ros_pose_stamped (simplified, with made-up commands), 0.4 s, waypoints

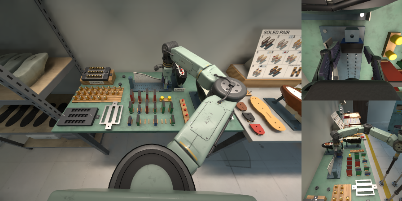R 805 -91 55, 0 0 -100, -100 -3 0, 63. Base. Head 1 50. Camera 233 2 544, 64 1 -77, 2 -100 0
pose: {position: {x: 0.8054, y: -0.0913, z: 0.0551}, orientation: {x: -0.717, y: 0.698, z: 0.001, w: 0.002}}
gripper: {position: 0.0626}
base: {forward: 0.0000, left: 0.0000, turn_left: 0.000}
head: {pan: 0.020, tilt: 0.878}

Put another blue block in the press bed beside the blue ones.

pose: {position: {x: 0.7954, y: -0.0915, z: 0.1151}, orientation: {x: -0.716, y: 0.698, z: 0.000, w: 0.002}}
base: {forward: 0.0001, left: 0.0005, turn_left: 0.000}
